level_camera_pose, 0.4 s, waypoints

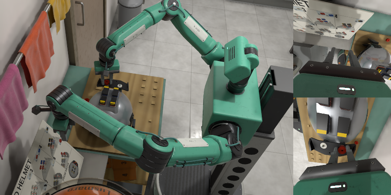R -86 1098 1033, 0 100 -1, -98 0 -22, 26. L -215 1038 689, 0 100 0, 11 0 99, 45. Base. Camera 1350, 7 75 65, 100 -10 0
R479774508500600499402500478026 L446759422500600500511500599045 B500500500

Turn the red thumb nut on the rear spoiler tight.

R478775508501600499406501533018
